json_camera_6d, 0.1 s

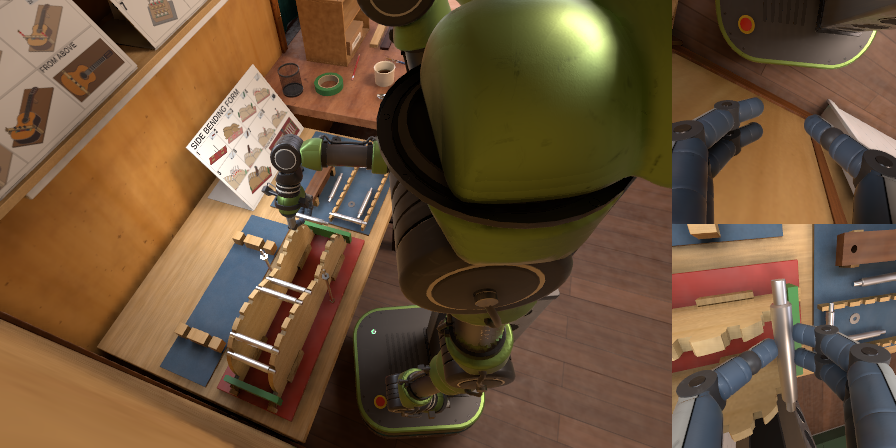R -92 -21 1083, 19 35 92, 34 -90 27, 9, tips 0 -13 144, 12 14 146, -12 14 146. L 245 504 1067, 10 56 82, 99 -9 -6, 34, tips 0 26 146, 12 -25 147, -12 -25 147. Base. Camera 1846, -10 -55 -83
{"right": {"position": [-0.092, -0.021, 1.083], "rotation": [-0.920, -0.264, 0.290, 0.344, -0.898, 0.274], "gripper": 0.009, "thumb": [0.000, -0.013, 0.144], "index": [0.012, 0.014, 0.146], "middle": [-0.012, 0.014, 0.146]}, "left": {"position": [0.245, 0.504, 1.067], "rotation": [-0.041, -0.826, 0.563, 0.994, -0.092, -0.063], "gripper": 0.034, "thumb": [0.000, 0.026, 0.146], "index": [0.012, -0.025, 0.147], "middle": [-0.012, -0.025, 0.147]}, "base": [0.000, 0.000, 0.000]}

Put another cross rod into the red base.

{"right": {"position": [-0.083, 0.023, 1.022], "rotation": [-0.920, -0.264, 0.290, 0.356, -0.873, 0.333], "gripper": 0.000, "thumb": [0.000, 0.009, 0.132], "index": [0.012, -0.006, 0.137], "middle": [-0.012, -0.006, 0.137]}, "left": {"position": [0.246, 0.504, 1.067], "rotation": [-0.041, -0.826, 0.563, 0.994, -0.092, -0.063], "gripper": 0.034, "thumb": [0.000, 0.026, 0.146], "index": [0.012, -0.025, 0.147], "middle": [-0.012, -0.025, 0.147]}, "base": [0.000, 0.000, 0.000]}
